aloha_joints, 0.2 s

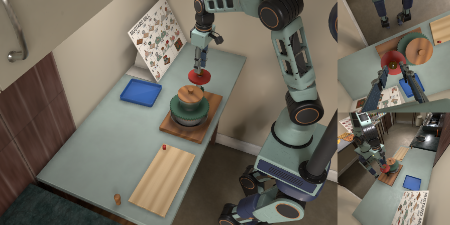R joints -27 22 -49 103 18 63 151, 474 -104 245, 1 -1 -100, -1 100 -1, 39. Torso joints 373. Base. Camera 12 888 1070, 37 -59 -72, -85 -53 0
[-0.468, 0.384, -0.858, 1.802, 0.314, 1.093, 2.630, 0.29, 0.373, 0.000, 0.000, 0.000]

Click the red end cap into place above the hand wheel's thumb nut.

[-0.513, 0.343, -0.846, 1.768, 0.270, 1.145, 2.610, 0.24, 0.373, 0.000, 0.000, 0.000]
